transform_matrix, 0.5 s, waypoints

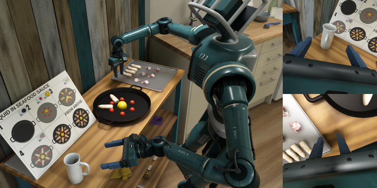R 527 -358 91, 0 0 -100, 66 75 0, 36. L 496 339 135, 97 1 -25, 2 -100 1, 94. Base. Camera 334 1002 871, 3 -83 -56, -100 -4 -1
right matrix: -0.747 0.664 -0.004 0.527 0.664 0.747 0.002 -0.358 0.004 -0.001 -1.000 0.091; gripper: 0.036
left matrix: 0.250 0.017 0.968 0.496 0.015 -1.000 0.014 0.339 0.968 0.011 -0.250 0.135; gripper: 0.094
base: 0.000 0.000 0.000

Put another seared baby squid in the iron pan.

right matrix: -0.881 0.473 -0.002 0.507 0.473 0.881 0.000 -0.490 0.002 -0.001 -1.000 0.071
left matrix: 0.250 0.018 0.968 0.496 0.015 -1.000 0.015 0.339 0.968 0.011 -0.251 0.135
